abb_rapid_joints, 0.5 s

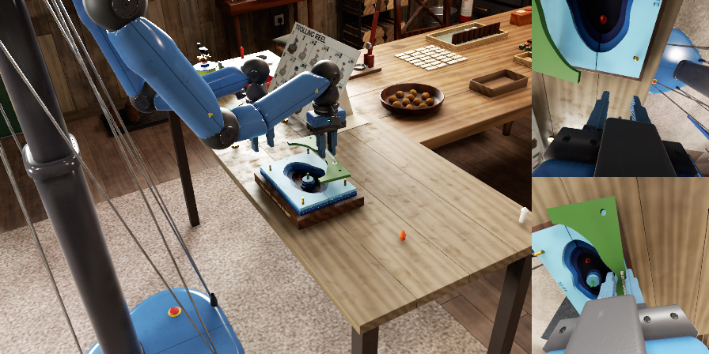R joints -8 21 82 0 -103 -77, 558 -145 110, 0 0 -100, 100 -9 0, 20. L joints -31 9 98 0 -107 -58, 430 2 103, 0 0 -100, -100 -1 0, 39. Torso joints 777. Base. Camera -68 -1200 830, 32 78 -54, 90 -43 -8
T_ROB_R: MoveAbsJ [-8.4,21.1,82.3,0.2,-103.4,-76.6], vmax, fine, tool0;
T_ROB_R: g_MoveTo 20.3;
T_ROB_L: MoveAbsJ [-31.3,9.4,97.7,0.3,-107.1,-57.9], vmax, fine, tool0;
T_ROB_L: g_MoveTo 39.0;
Set_torso [776.8];
Set_base [0.0,0.0,0.0];

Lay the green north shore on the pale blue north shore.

T_ROB_R: MoveAbsJ [-8.0,21.2,80.2,0.2,-101.4,-82.0], vmax, fine, tool0;
T_ROB_R: g_MoveTo 0.0;
Set_base [0.1,-0.1,0.0];
